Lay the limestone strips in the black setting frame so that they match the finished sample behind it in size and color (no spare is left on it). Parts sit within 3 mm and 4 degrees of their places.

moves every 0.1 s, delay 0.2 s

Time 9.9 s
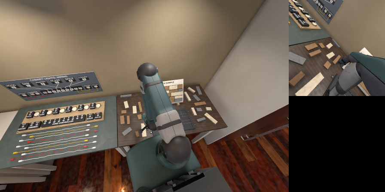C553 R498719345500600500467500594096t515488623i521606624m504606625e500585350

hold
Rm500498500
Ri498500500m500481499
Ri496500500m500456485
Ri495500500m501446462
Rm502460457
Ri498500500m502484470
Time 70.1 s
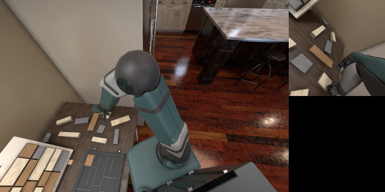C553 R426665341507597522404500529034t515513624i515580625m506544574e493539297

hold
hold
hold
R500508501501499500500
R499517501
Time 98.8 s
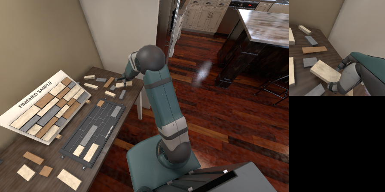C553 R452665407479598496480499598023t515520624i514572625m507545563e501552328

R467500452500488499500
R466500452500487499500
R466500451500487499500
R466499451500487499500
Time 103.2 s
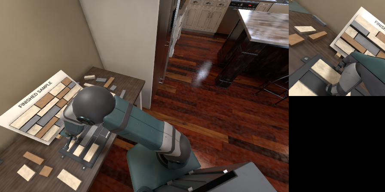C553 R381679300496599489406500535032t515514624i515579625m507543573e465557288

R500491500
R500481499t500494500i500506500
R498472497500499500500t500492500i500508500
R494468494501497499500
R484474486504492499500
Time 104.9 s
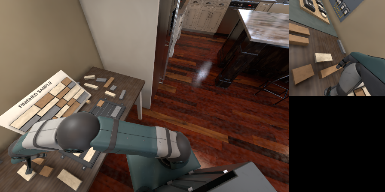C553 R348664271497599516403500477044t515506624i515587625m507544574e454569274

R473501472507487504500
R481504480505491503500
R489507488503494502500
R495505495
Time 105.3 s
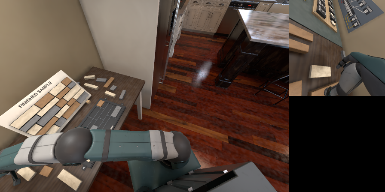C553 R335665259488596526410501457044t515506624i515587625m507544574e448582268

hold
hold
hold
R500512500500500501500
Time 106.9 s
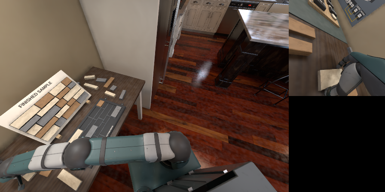C553 R331682256494599516405499470044t515506624i515587625m507544574e444600267

R500500502489516499500
R500500503489516499500
R500499503489516499500
R501500503489516500500i499500500
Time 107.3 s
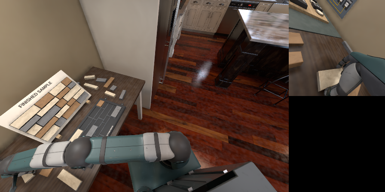C553 R331682256499600500400499492045t515506624i515588625m507544574e443601268

R501500502489515501500
R501500502489514502500
R501500502492511502500
R501500501499502500500
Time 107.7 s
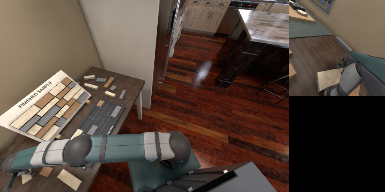C553 R331683256497599484401500515045t515506624i515588625m507544574e443599269

R500500500506493499500
R499500499510487499500i500499500
R499499498511485499500
R500499498512484499500
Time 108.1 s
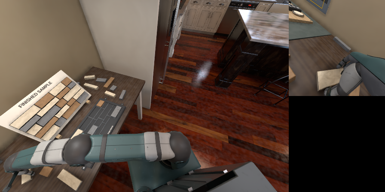C553 R331683256497599484401499514045t515506624i515588625m507544574e444598270

R500499498512484500500t500505500i500494500
R501500497511484501500
R501500497511484502500t500505500
R501500497511484502500t500501500
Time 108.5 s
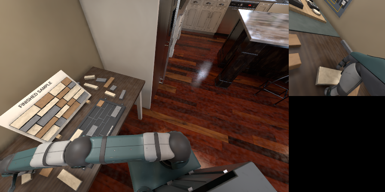C553 R331682256499600501400499491040t515508624i515584625m507544574e443601269

R501500498511484503500i501498500m500500499
R501500498511485503500m499500500
R502500498511485504500t500501500m500500499
R502500498511485505500i500499500m500500501
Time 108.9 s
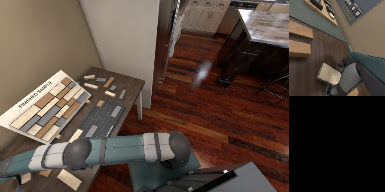C553 R331682256493598517405499468036t515511624i515581625m507544574e443600267

R502500499511485506500i500499500m500500499
R502501499510487506500t500501500m500500501
R502500499508490505500t500501500i500499500m500500499
R501500499505494503500t500501500m500500501
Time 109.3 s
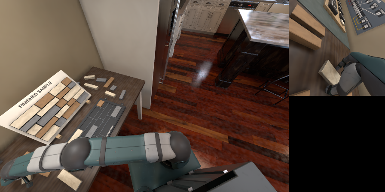C553 R331683256481593530414499448035t515511624i515579625m506544574e444597266

Rt500502500i499501500
hold
Ri500501500
hold
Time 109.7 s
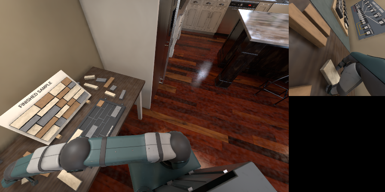C553 R331683256475591534418500442033t515513624i515580625m506544574e445595266

hold
Rt500505500i500495500
hold
Ri500495500
Rt500504500i500495500
Rt500504500i500495500
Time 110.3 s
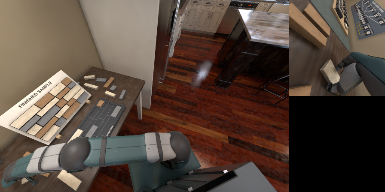C553 R331683256475591534418500442027t515517624i515576625m506544574e445595266

Rt500504500i499500500
Rt501505499i501494499m500500499
Rt501512498i502487498m500500497
Rt501517496i502481495
Rm500500497
Rt501519496i502481495m500500497
Rm500500497
R501493500m500500497
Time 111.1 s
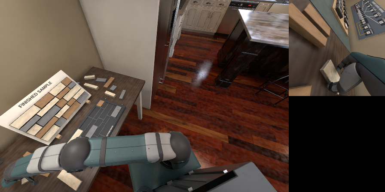C553 R331683256475591534418500442022t515520624i515571625m506544571e445595266

R501483500
R505470502m500500497
R513460506499501499500
R525461511498503499500m500500497
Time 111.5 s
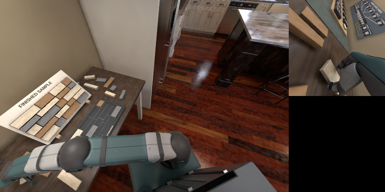C553 R332678256475591534418500442022t515520624i515571625m506544567e445592266

R538472517497505498500
R547486523497507498500
R549494528497508497500m500501498
R547498533496509497500
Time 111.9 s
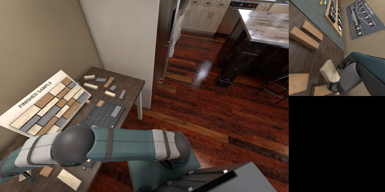C553 R344665261478592533415499447022t515520624i515571625m506544564e452574268

R543500538496511497500
R539500543496512497500
R534500548496513497500
R530499552496514498500
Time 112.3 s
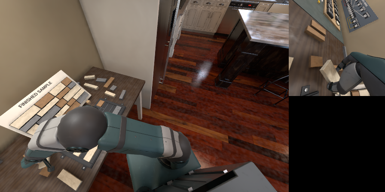C553 R363664274485594530409499459023t515520624i515571625m506545562e462559273

R526499554496514498500
R524500555497515499500
R524500555497515499500
R524499555497515499500
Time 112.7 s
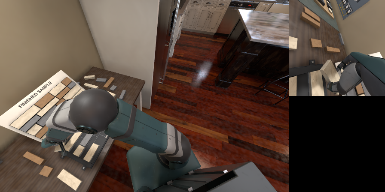C553 R375664295493596527402499478023t515520624i515571625m506545562e469552281

R524498555497515499500
R524499555497516499500
R525500555497516500500
R525499555497516500500
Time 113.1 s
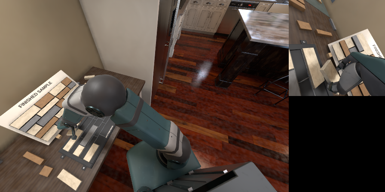C553 R385664316499597523400499500023t515520624i515571625m506545562e473549290

R525499555497516500500
R524501553497515500500
R522504549498514501500
R518509538499510501500
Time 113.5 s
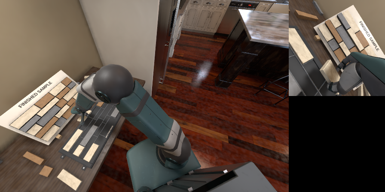C553 R395664338504598517403500523023t515520624i515571625m506545562e477549298

R511515523499506500500
R505516510
hold
hold
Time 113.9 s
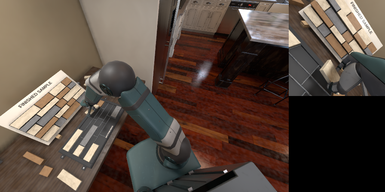C553 R401669351505599514406500535023t515520624i515571625m506545562e478551305

R501499501
hold
R500503501
R500508502500501500500
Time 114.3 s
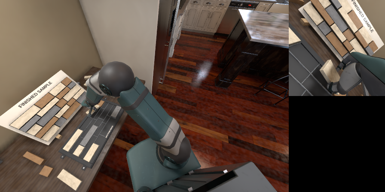C553 R401670351505599514406500535023t515520624i515571625m506545562e477552306

R500511502
R499512501
R500511500
R500509500
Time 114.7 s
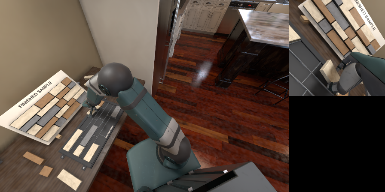C553 R401674352505599514407500536023t515520624i515571625m506545562e476554307

R500507500
R500506500
R501504500t500510498i501491498
Rt499500500i499500500
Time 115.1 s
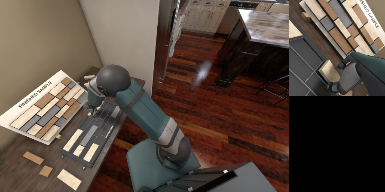C553 R401678352505599514407500536023t515520624i515571625m506545562e474556308

Rt500498500i500502500
R500501501t500496500i500504500
R500500500500500500500t500494500i501506500m500499503
Rm500499507
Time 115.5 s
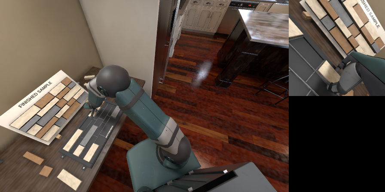C553 R401679352505599514407500536026t515518624i515574625m506545562e473557309

Rt500498500i500503500m500498507
Rm500500506
Rm500500505
hold
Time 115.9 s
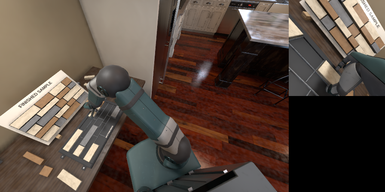C553 R401679352505599514407500536032t515514624i515579625m506543569e473557309

Rm500500502
hold
Rm500500501
R500495500
R500487500
R501477502t500498500i500502500
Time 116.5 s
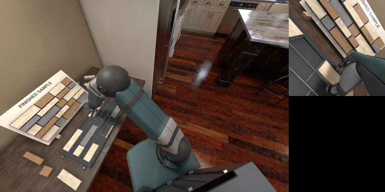C553 R401679352505599514407500536032t515514624i515579625m506543574e473557309

R503470506500501500500
R507471516500503500500t500499500
R512480529500506500500
R516489540500508500500
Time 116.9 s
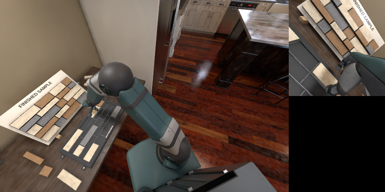C553 R402670353505599514407500536034t515513624i515580625m506543574e477552307

R518495547500509500500
R520499549500509500500
R521500550500509500500
R521501550500509500500
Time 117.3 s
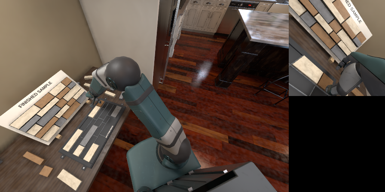C553 R407664368507599513411500546034t515512624i515581625m506543574e482551311

R521500550500509500500
R521500550500508500500
R521499550501508500500
R520500549501508500500
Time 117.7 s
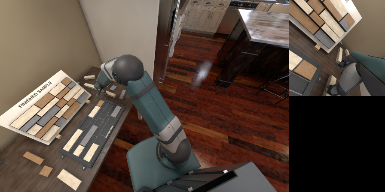C553 R416665388509599512418500557034t515512624i515581625m506543574e484555320

R520500546501507500500
R516502537501506500500
R511505524
R506506512
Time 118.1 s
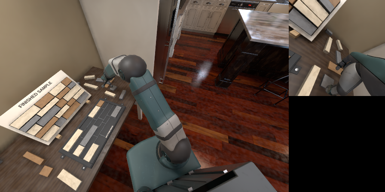C553 R423665408510599511425500566034t515512624i515581625m506543574e486561328

R503504504500501500500
R501501501
hold
hold
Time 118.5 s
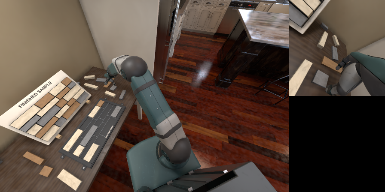C553 R426667414510599511427500569034t515512624i515581625m506543574e487565332

R499501499503495498500
R498503498506490496500
R497505498508487494500
R497506497508486494500
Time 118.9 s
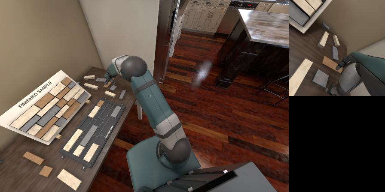C553 R426667414512598514424500565034t515512624i515581625m506543574e487565332

R498508497509487494500
R499511498508489495500
R499516499505493497500
R499521499502497499500
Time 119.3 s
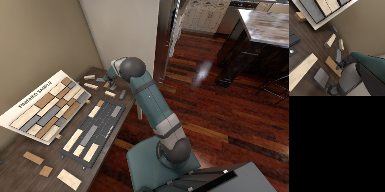C553 R425670414516594529413500550034t515512624i515581625m506543574e486565331

R500522499501499500500
R500518500
R500516500
R500514500
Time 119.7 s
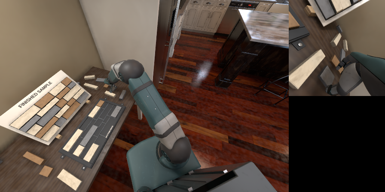C553 R425678414517593533411500546034t515512624i515581625m506543574e484569333

R500509499
R500502500
hold
Rt500505500i500495500
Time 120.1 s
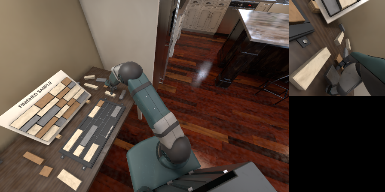C553 R425682414516593533411500546034t515512624i515581625m506543574e483572335

hold
R500500500t500505500i500495500
Rt500504500i500496500
Rt500504500i500495500
Rt500504500i500496500
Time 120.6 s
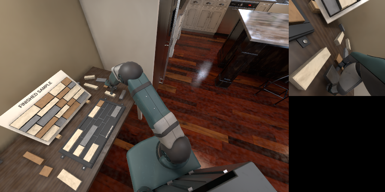C553 R425682414516593533411499546028t515517624i515576625m506543574e483572335

Rt500502500i500498500
Rt500509498i501492498m500500498
Rt501516497i502485497m500500497
Rt501518496i502483496m500500497
Rt501518496i502482496m500500497
Rm500500497
Ri502482496m500500497
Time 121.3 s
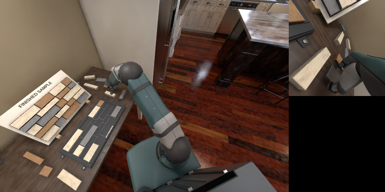C553 R425683414516593533411499546022t515521624i515572625m506543571e483572335

Rm500500497
hold
R500498500m500500497
R500490500
R500480499
R500467493499500500500m500501498
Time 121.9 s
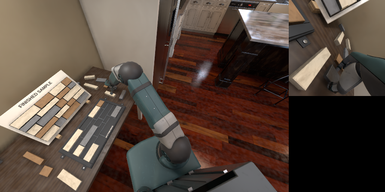C553 R425682414516593533411499546022t515521624i515572625m506543566e483572335

R501461484498501501500
R500465471496501502500
R500477459495501502500
R500489452494502503500
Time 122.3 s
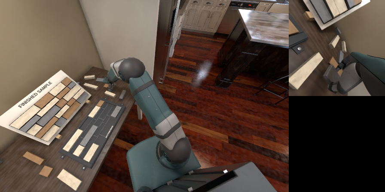C553 R425670411516593532411499546022t515521624i515572625m506544564e485564330

R500496448494502503500
R500499446493501503500
R499500446494501503500
R499500446494500503500
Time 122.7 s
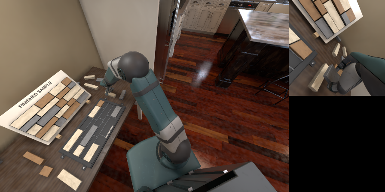C553 R425664391512596525412499548022t515521624i515572625m506544563e488553319

R499500446494500502500
R499500446494499502500
R499501446494499502500
R498500446494499503500
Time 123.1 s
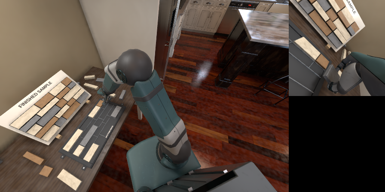C553 R425664369508598517413499549022t515521624i515572625m506544563e490546310

R498500445494498503500
R498500445495497502500
R499500445495497502500
R498500445495497502500
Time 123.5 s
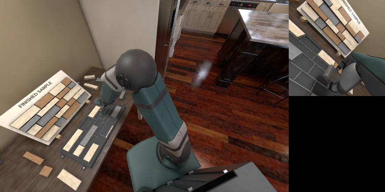C553 R425664347504599510412499547022t515521624i515572625m506544563e492541301

R498500445494496502500
R498500445495496502500
R499501445495495502500
R498503450495495502500
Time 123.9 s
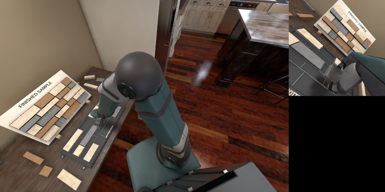C553 R425664324501600503410500543022t515521624i515572625m506544563e494537292

R498507457496496502500
R498513471497497501500
R499517485
R499513494
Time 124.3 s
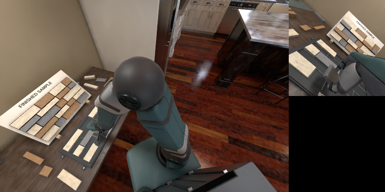C553 R424666305498600496407499537022t515521624i515572625m506544563e494536286

hold
hold
hold
R499499500500500500500
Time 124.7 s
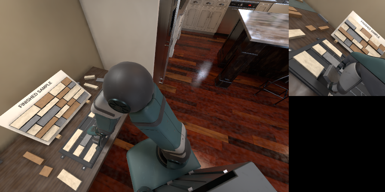C553 R424671301498600495406500535022t515521624i515572625m506544563e489539286

hold
R499502500
R499508501499501500500
R498512501
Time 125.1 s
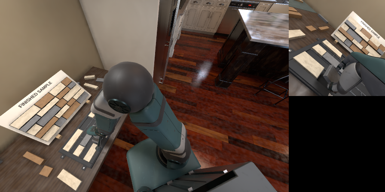C553 R424671301498600495406500535022t515521624i515572625m506544563e489539286

R499513501
R500511500t502518496m500501499
R500508500
R500507500
